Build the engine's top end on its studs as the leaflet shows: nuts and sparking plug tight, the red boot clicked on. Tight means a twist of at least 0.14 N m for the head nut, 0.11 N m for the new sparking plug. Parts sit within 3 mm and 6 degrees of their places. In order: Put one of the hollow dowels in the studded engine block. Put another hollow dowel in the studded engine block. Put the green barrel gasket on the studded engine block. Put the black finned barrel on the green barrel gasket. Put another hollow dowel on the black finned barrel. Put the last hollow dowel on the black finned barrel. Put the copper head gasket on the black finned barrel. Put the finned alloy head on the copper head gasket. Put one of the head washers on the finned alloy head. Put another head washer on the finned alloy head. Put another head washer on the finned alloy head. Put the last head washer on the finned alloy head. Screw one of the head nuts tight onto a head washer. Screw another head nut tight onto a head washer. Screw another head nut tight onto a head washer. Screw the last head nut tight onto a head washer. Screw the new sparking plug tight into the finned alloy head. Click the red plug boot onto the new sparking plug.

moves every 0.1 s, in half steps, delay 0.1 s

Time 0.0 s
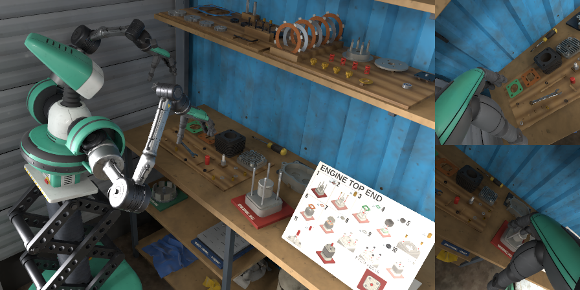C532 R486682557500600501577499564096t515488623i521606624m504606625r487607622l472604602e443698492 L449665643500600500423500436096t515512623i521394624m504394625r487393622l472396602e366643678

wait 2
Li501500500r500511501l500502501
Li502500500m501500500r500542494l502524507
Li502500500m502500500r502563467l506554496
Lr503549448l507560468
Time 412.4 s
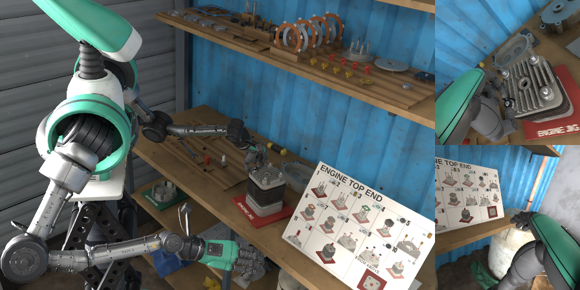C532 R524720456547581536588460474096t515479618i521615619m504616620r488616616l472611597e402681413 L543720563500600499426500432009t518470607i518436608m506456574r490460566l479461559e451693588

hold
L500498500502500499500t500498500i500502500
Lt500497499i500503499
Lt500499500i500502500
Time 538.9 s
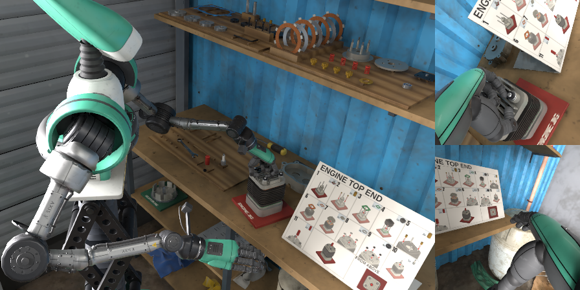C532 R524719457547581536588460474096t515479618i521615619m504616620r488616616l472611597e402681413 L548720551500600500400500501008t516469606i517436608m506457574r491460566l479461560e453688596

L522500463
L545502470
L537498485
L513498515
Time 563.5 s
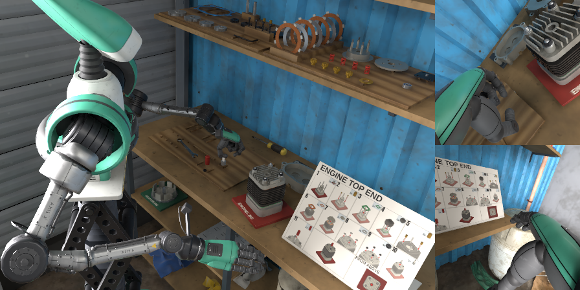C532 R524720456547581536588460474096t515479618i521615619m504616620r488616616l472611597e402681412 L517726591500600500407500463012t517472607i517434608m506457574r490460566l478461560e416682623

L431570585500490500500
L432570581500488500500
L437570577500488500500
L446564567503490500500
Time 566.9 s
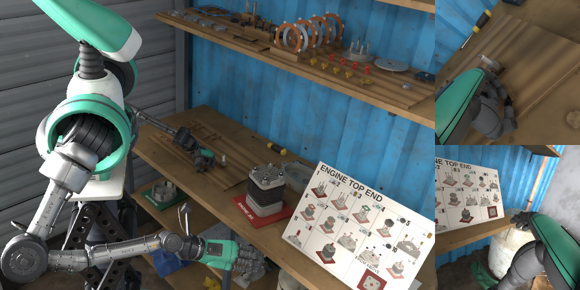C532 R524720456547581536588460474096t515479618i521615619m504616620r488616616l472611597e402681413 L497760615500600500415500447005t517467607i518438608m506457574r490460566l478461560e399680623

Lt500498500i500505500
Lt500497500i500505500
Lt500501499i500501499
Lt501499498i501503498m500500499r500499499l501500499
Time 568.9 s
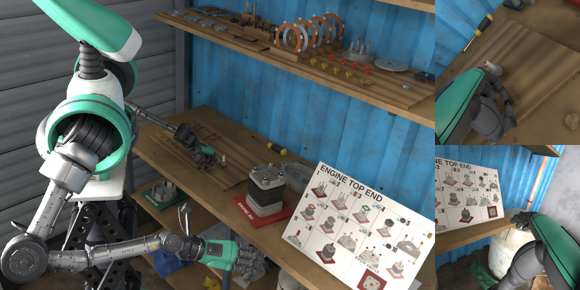C532 R524720456547581536588460474096t515479618i521615619m504616620r488616616l472611597e402681413 L498755614500600500415500447002t518466606i518442608m507456565r490458558l478459553e399679624

L554440462500486500500m500501502l500501502
L569432449500484500500
L580426443500482500500
L583426440501482502500
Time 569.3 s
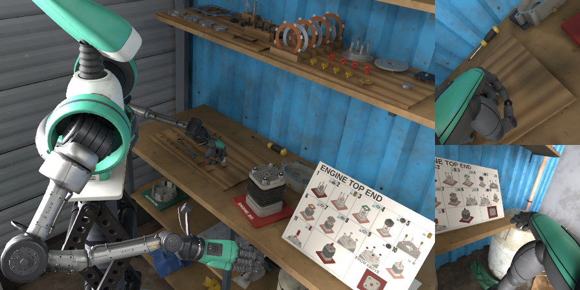C532 R524720456547581536588460474096t515479618i521615619m504616620r488616616l472611597e402681413 L512740604500600500422500437002t518466606i518442608m507457567r490458560l478460555e411688618

L587428439501480502500
L589432438500480500500t500498500e615522441
L589438435500480500500t500497499i501504498l501500499e617510437
L592442435502480499500m500499499r500500499l501499499e618498432
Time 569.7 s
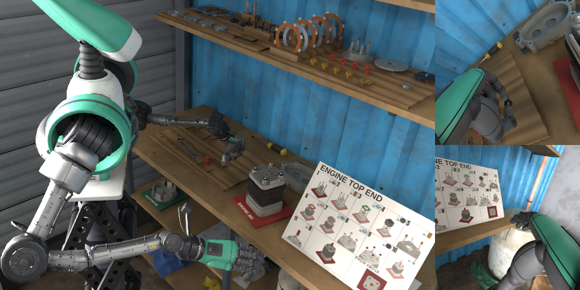C532 R524720456547581536588460474096t515479618i521615619m504616620r488616616l472611597e402681413 L528728592499600500431500428002t518466606i518442608m507457567r490458560l478460555e429693608

L593446434502478499500m500499498e614486424
L590448436502478499500r500500499l500499499e608472424
L577458442499482498500t500496498r500500499
L563468454499486498500m500500499l500500499
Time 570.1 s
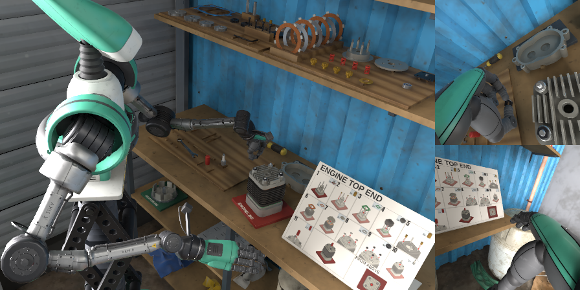C532 R525720456547581536588460474096t515479618i521615619m504616620r488616616l472611597e402681413 L547716579499600501443500418002t518466606i519442608m507456566r490458559l478459553e453690593

L544480468500490500500
L526488481502494499500
L510496494t500497499
Lt500498500i500503499m500500501
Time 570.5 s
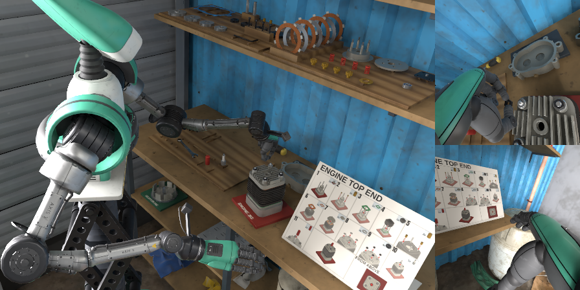C532 R525720456547581536588460474096t515479618i521615619m504616620r488616616l472611597e402681413 L555713572499600500448500415002t518466606i519442608m507456565r490458558l478459553e465684583

Lm500500502r500500501l501500501
L500500500
Lt500497499m500500502r500500502l500501502
L505508496498500501500
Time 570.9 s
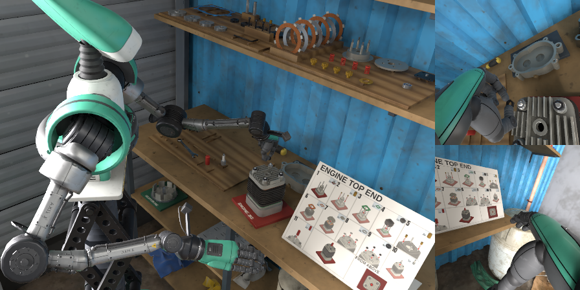C532 R524720456547581536588460474096t515479618i521615619m504616620r488616616l472611597e402681413 L555713572500600501448500415002t518466607i518443608m507456567r490458559l479459553e465684583

L509516495498500504500
L512520495500500506500
L509518495
L505512496
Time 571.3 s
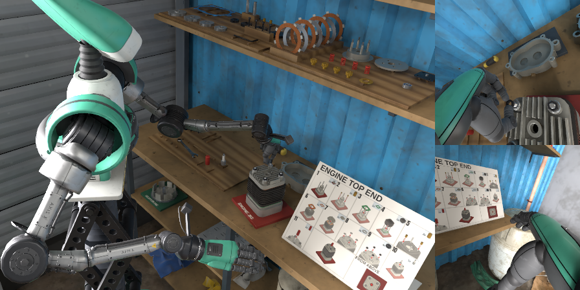C532 R524720456547581536588460474096t515479618i521615619m504616620r488616616l472611597e402681413 L557716571497600500448498415002t518466607i518443608m507456567r490458560l478460555e466683581

hold
Ll501500500
Lt500499499
Lt500499501i500502501m500501507r500502506l501501505
Lt500497501i500504501l500501505
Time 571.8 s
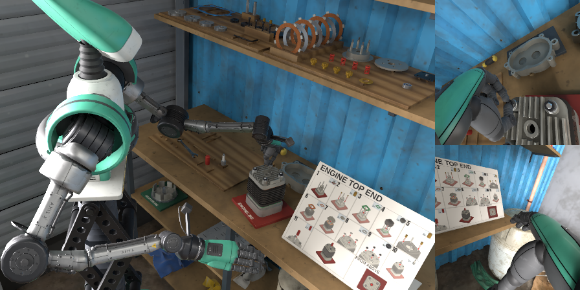C532 R524720456547581536588460474096t515479618i521615619m504616620r488616616l472611597e402681413 L557717571497600500448498415000t518463606i519445607m507456568r490458560l479460555e467683581

Lt500496501
Lt500503500i499493500
Lt500509501i498486500
Li499488500
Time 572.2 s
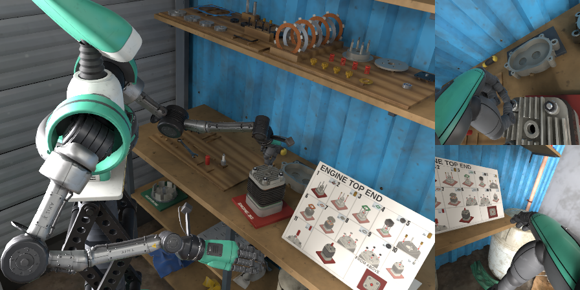C532 R524720456547581536588460474096t515479618i521615619m504616620r488616616l472611597e402681413 L557717571497600500448498415000t518461607i519446608m507457574r490460566l478461560e467683581

Li499495500
Lt500501499
Lt500500499i500501500
Li500501500
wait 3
L497500500
L484504493500500497500
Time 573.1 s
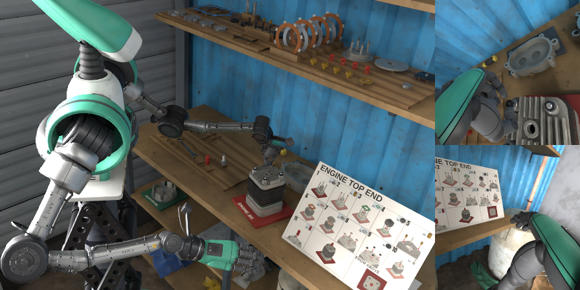C532 R524720456547581536588460474096t515479618i521615619m504616620r488616616l472611597e402681413 L557717571497600500448498415008t518470607i518436608m507457575r490460566l478461560e466683581

L474510488500500494500
L488508489500500494500
L509504489
L521500485i501503499
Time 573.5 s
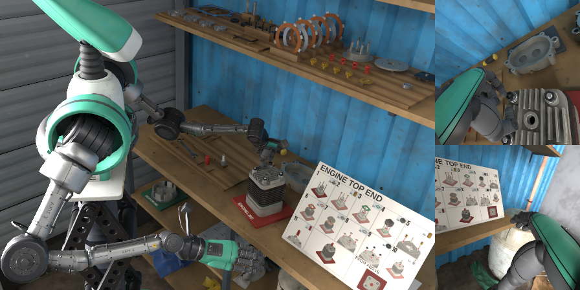C532 R524719456547581536588460474096t515479618i521615619m504616620r488616616l472611597e402681413 L555719570500600500448500414009t518470607i517434608m507457575r490460566l478461560e464685581

L524500482
L528500505i501505499
L529500531i501506498
L509496535i500502500
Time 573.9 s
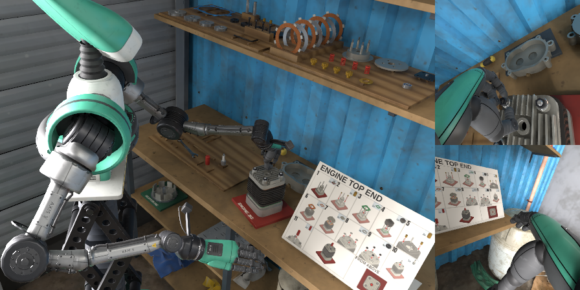C532 R525720456547581536588460474096t515479618i521615619m504616620r488616616l472611597e402681413 L560719570500600500448500415008t518470607i518437608m507457575r490460566l478461560e467682580

L486498520i500499500
L477500517
L476502518t495499499
L469502498t494499499
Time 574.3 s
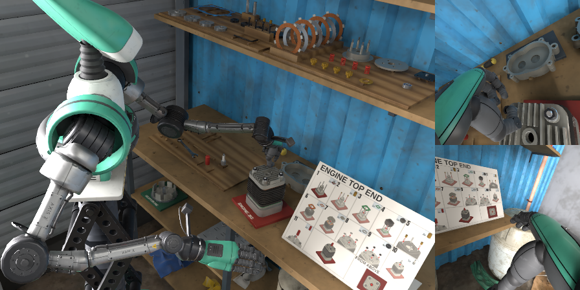C532 R525720455547581536588460474096t515479618i521615619m504616620r488616616l472611597e402681413 L559718573501600500448500415009t524471607i518437608m507457575r490460566l478461560e465684582

L464504476
L482502473t493498498
L509500482t498500499
L524500482t501500500
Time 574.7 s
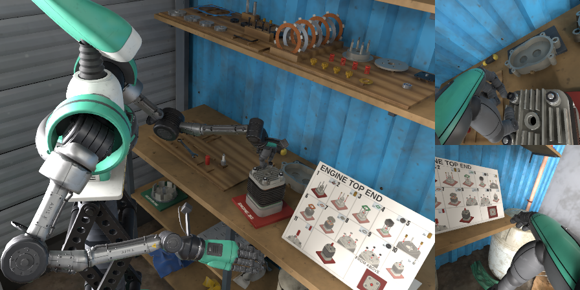C532 R524719456547581536588460474096t515479618i521615619m504616620r488616616l472611597e402681413 L554719570500600500448500414008t516469606i518435608m507457575r490460566l478461560e464685581

L527500480t502500501i500502500
L529500504
L527500532500500500500i500504499
L507496536
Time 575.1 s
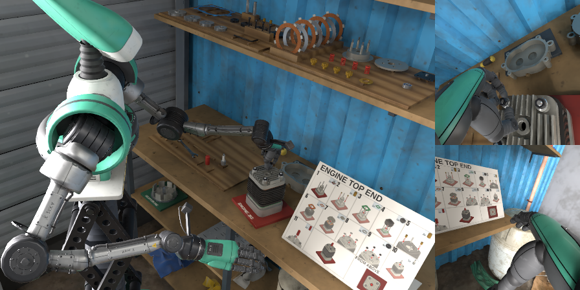C532 R525720456547581536588460474096t515479618i521615619m504616620r488616616l472611597e402681413 L559719569500600500448500415008t517469606i518436608m507457575r490460566l478461560e467683579

L486498520i500500499
L477500517
L476502518t496499499i500499500
L469502498t494498499
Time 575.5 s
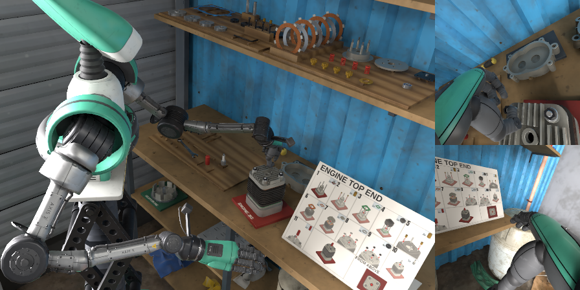C532 R525720455547581536588460474096t515479618i521615619m504616620r488616616l472611597e402681413 L559718573501600500448500415009t523471607i518437607m507457575r490460566l478461560e466683581

L465504477t493497498e486514502
L487502472t495498498
L511500482t499500500
L523500483i500501500
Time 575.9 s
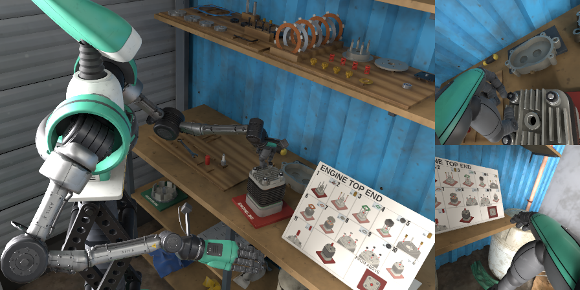C532 R524719456547581536588460474096t515479618i521615619m504616620r488616616l472611597e402681413 L554719570500600500449501414008t517469606i518436608m507457575r490460566l478461560e463686582

L526500481t501501501
L528500505t501500500
L527500532i501504499
L507498536
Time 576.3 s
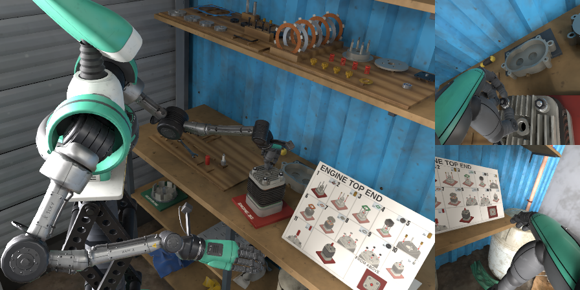C532 R525720456547581536588460474096t515479618i521615619m504616620r488616616l472611597e402681413 L559719569500600500448500414009t517470607i518436608m507457575r490460566l478461560e467683579

L486498520i499500500
L477500517i500499500
L475500516i500499500
L466502494
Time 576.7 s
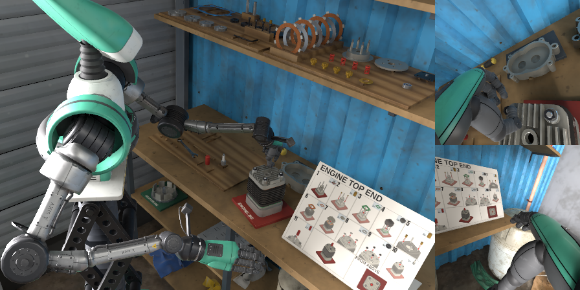C532 R525720455547581536588460474096t515479618i521615619m504616620r488616616l472611597e402681413 L560719573501600500448500415008t524470607i518437608m507457575r490460566l478461560e466683581

L461502473
L478502474t492499499
L507498484
L523500483t499500500
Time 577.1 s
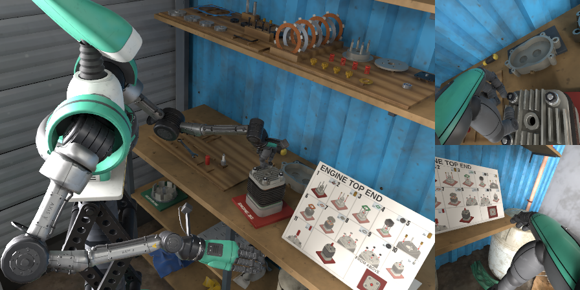C532 R524719456547581536588460474096t515479618i521615619m504616620r488616616l472611597e402681412 L554719570500600500449500414009t517469606i518435608m507457575r490460566l478461560e463686581

L527500482t501500500i500503499
L529500504
L527500532i501505499
L507498536i500501500
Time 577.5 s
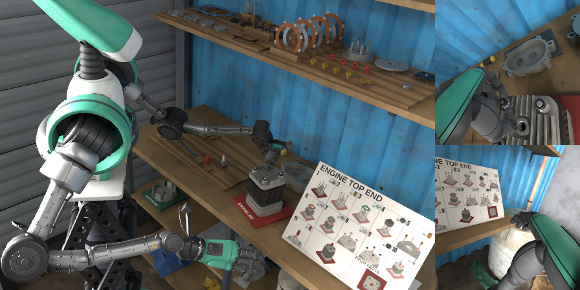C532 R525720456547581536588460474096t515479618i521615619m504616620r488616616l472611597e402681413 L559719569500600500448500414008t517470606i518436608m507457575r490460566l478461560e467683579

L484498521
L476500518i500499500
L475502516
L468502496
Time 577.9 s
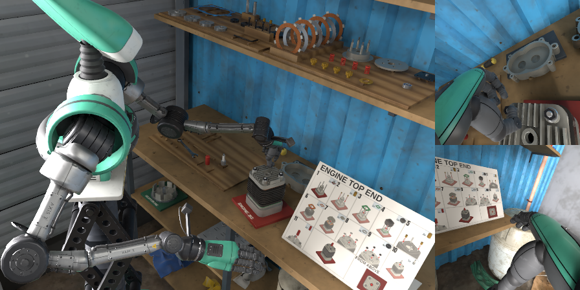C532 R525720455547581536588460474096t515479618i521615619m504616620r488616616l472611597e402681412 L559719573501600500448500415010t524471607i518437608m507457575r490460566l478461560e465684582

L461504476t491498499
L474502475t493498499
Lt499500500
hold
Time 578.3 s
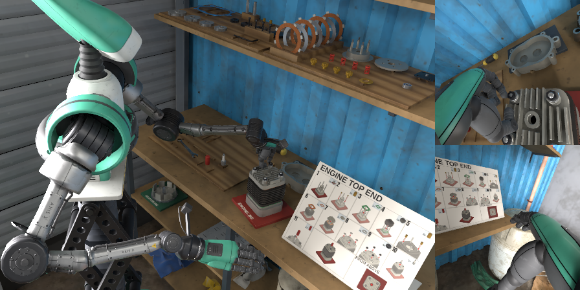C532 R524719456547581536588460474096t515479618i521615619m504616620r488616616l472611597e402681413 L553719570500600500449500414008t516470606i518436608m507457575r490460566l478461560e462687581

L503500497t502500500
hold
hold
L510500497
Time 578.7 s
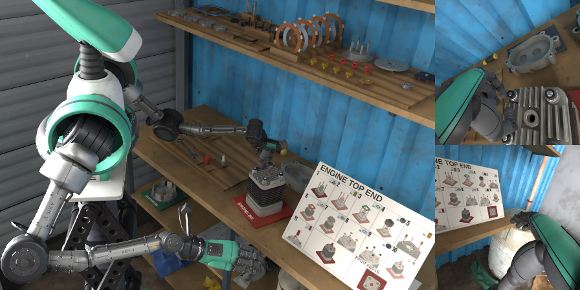C532 R525720456547581536588460474096t515479618i521615619m504616620r488616616l472611597e402681413 L553719570500600500449500414008t517469606i518436608m507457575r490460566l478461560e462687581

L522500492
L527500485
L527500482
L528502505
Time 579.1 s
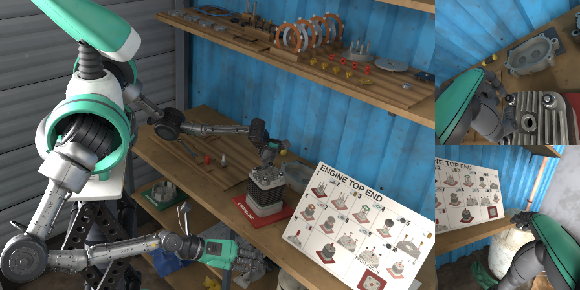C532 R524719456547581536588460474096t515479618i521615619m504616620r488616616l472611597e402681413 L556719569500600500449500414009t517469606i517433609m507457575r490460566l478461560e465685579

L527502532i500504499e514482514
L507498536
L484498521i500501500
L476500518i500499500
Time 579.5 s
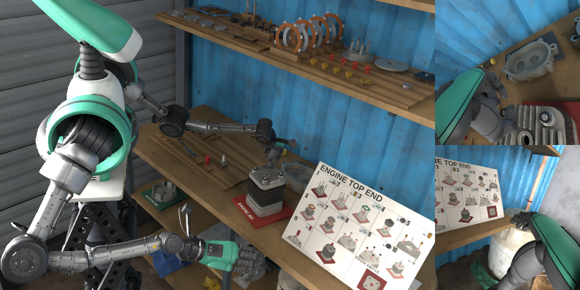C532 R525720455547581536588460474096t515479618i521615619m504616620r488616616l472611597e402681412 L561719572500600500448500414009t518470607i518437608m507457575r490460566l478461560e467682580

L475502516i500499500
L468502496
L461504476
L481502474t492498499
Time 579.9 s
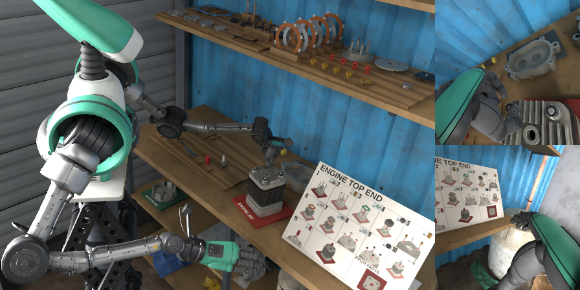C532 R525720455547581536588461474096t515479618i521615619m504616620r488616616l472611597e402681412 L557719572500600500448500414009t522471607i518436608m507457575r490460566l478461560e464685582

L509500482t498500500
L523500483t501500500
L524500482i500503499
L528498505
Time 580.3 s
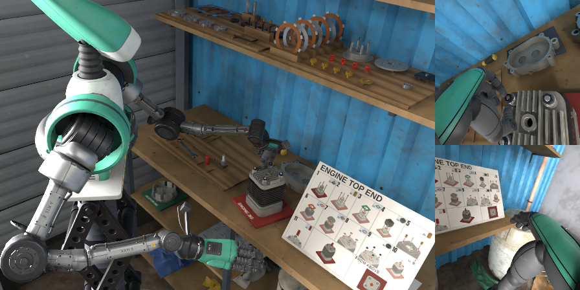C532 R524719456547581536588460474096t515479618i521615619m504616620r488616616l472611597e402681413 L556719570500600500449500414010t516470606i517433609m507457575r490460566l478461560e465685580

L527498532
L509498535
L486500520
L477500517t499499500i500499500
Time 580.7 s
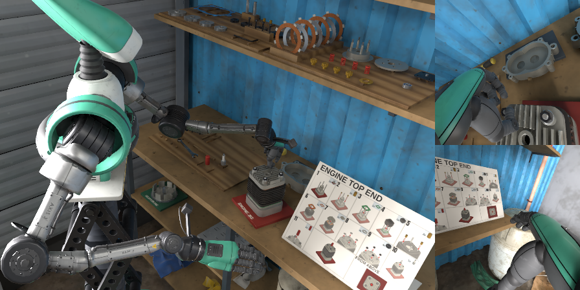C532 R525720455547581536588460474096t515479618i521615619m504616620r488616616l472611597e402681412 L561719572500600500448500414009t519471607i518437608m507457575r490460566l478461560e467682580

L476502518t496499499
L469504498t494498499
L464504476
L485500473t494498499
